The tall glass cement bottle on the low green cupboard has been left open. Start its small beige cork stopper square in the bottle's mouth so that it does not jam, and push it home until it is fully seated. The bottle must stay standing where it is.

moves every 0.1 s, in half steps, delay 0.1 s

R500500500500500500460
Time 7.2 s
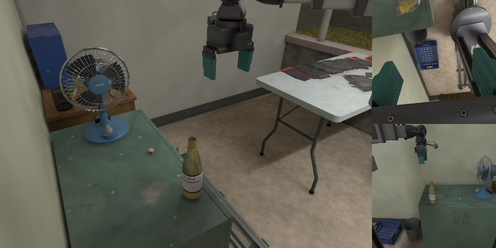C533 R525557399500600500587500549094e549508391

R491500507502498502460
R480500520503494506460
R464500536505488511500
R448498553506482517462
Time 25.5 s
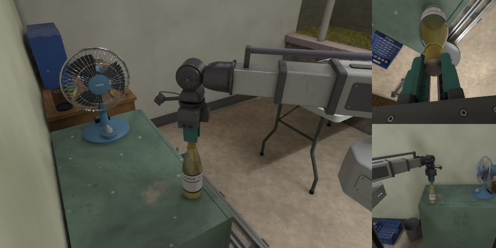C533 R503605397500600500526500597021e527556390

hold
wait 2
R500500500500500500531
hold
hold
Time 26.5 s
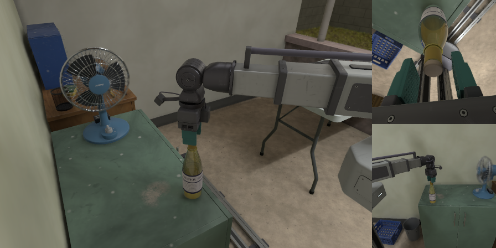C533 R503606397500600500526500597050e527557390

hold
R504500498500500502500
R508500497501500508500
R517500496504500515500
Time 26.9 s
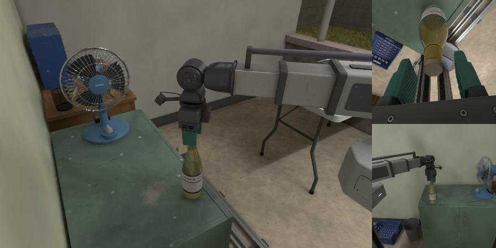C533 R503606397498600500526500597052e528557390

R525498495506500521500
R529494491507500527500
R531490491509500529500
R533488492509500529500
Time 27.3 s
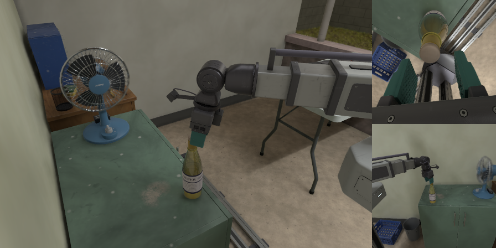C533 R509605396481598505526500597052e540557387

R531484491507500529500
R529484491507502527500
R527484493506502523500
R521488494504500519500
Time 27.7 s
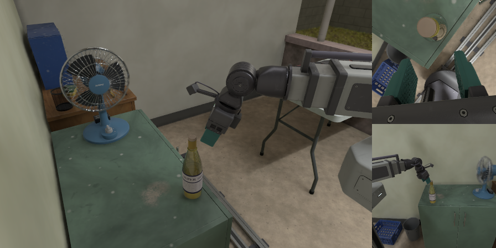C533 R516602394462592511527500596052e556557382

R512492497503500512500
R504496498501500506500
hold
hold
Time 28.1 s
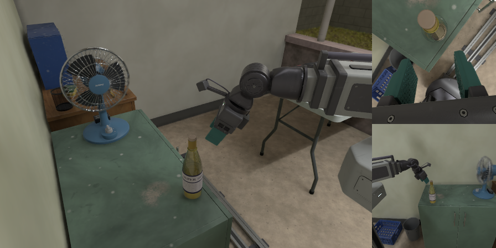C533 R518600393455588512527500596052e564557381

hold
hold
hold
hold
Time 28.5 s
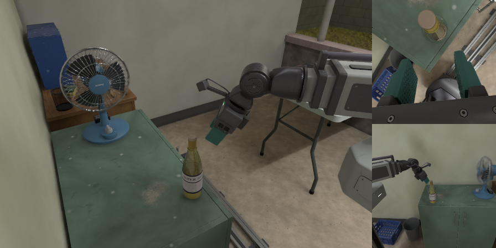C533 R518600393455588512527500596052e564557380

hold
hold
hold
hold
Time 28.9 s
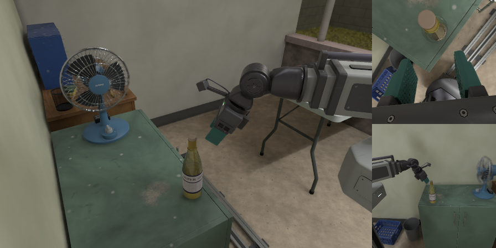C533 R518600393455588512527500596052e564557380

done
